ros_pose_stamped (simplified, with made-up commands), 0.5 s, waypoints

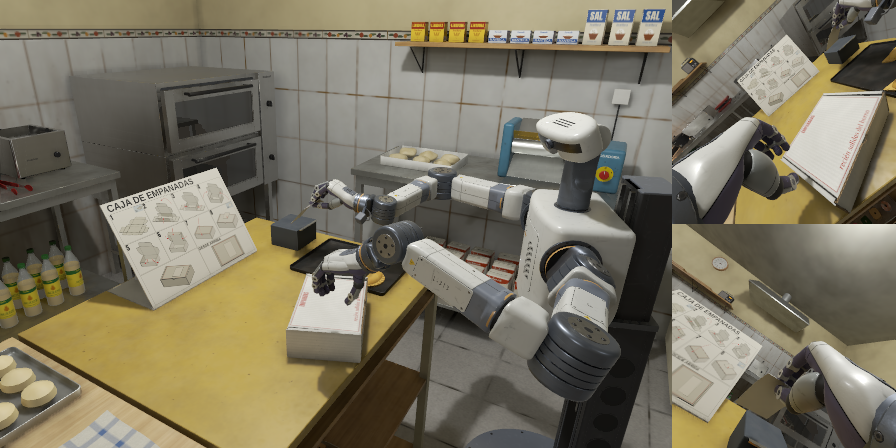R 731 -179 1070, 85 -19 -49, 48 -12 87, 0, tips 15 40 123, 21 51 125, 4 52 124, -12 48 120, -27 49 109. L 556 305 1051, 20 -11 -97, -86 45 -23, 35, tips 15 -22 124, 21 -72 125, 4 -72 125, -12 -71 122, -27 -75 109. Base. Camera 388 1167 1568, 19 -91 -38, -98 -20 1
right_pose: {position: {x: 0.7314, y: -0.1793, z: 1.0704}, orientation: {x: 0.677, y: 0.537, z: 0.315, w: 0.392}}
right_gripper: {position: 0.0000}
right_thumb: {thumb_x: 0.0153, thumb_y: 0.0404, thumb_z: 0.1227}
right_index: {index_x: 0.0212, index_y: 0.0506, index_z: 0.1250}
right_middle: {middle_x: 0.0038, middle_y: 0.0519, middle_z: 0.1239}
right_ring: {ring_x: -0.0120, ring_y: 0.0484, ring_z: 0.1204}
right_little: {little_x: -0.0274, little_y: 0.0492, little_z: 0.1092}
left_pose: {position: {x: 0.5560, y: 0.3054, z: 1.0506}, orientation: {x: -0.515, y: 0.850, z: -0.100, w: 0.055}}
left_gripper: {position: 0.0350}
left_thumb: {thumb_x: 0.0153, thumb_y: -0.0223, thumb_z: 0.1244}
left_index: {index_x: 0.0212, index_y: -0.0720, index_z: 0.1252}
left_middle: {middle_x: 0.0044, middle_y: -0.0725, middle_z: 0.1250}
left_ring: {ring_x: -0.0123, ring_y: -0.0712, ring_z: 0.1215}
left_little: {little_x: -0.0275, little_y: -0.0751, little_z: 0.1095}
base: {forward: 0.0000, left: 0.0000, turn_left: 0.000}

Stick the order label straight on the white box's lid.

right_pose: {position: {x: 0.6837, y: -0.0638, z: 1.0716}, orientation: {x: 0.642, y: 0.576, z: 0.338, w: 0.376}}
right_thumb: {thumb_x: 0.0153, thumb_y: 0.0504, thumb_z: 0.1197}
right_index: {index_x: 0.0197, index_y: 0.0414, index_z: 0.1216}
right_middle: {middle_x: 0.0043, middle_y: 0.0492, middle_z: 0.1229}
right_little: {little_x: -0.0273, little_y: 0.0496, little_z: 0.1090}
left_pose: {position: {x: 0.5722, y: 0.3207, z: 1.0453}, orientation: {x: -0.422, y: 0.897, z: -0.124, w: 0.052}}
left_gripper: {position: 0.0207}
left_thumb: {thumb_x: 0.0154, thumb_y: -0.0297, thumb_z: 0.1245}
left_index: {index_x: 0.0212, index_y: -0.0641, index_z: 0.1252}
left_middle: {middle_x: 0.0045, middle_y: -0.0647, middle_z: 0.1250}
left_ring: {ring_x: -0.0122, ring_y: -0.0614, ring_z: 0.1216}
left_little: {little_x: -0.0274, little_y: -0.0663, little_z: 0.1095}
base: {forward: 0.0002, left: -0.0001, turn_left: 0.000}
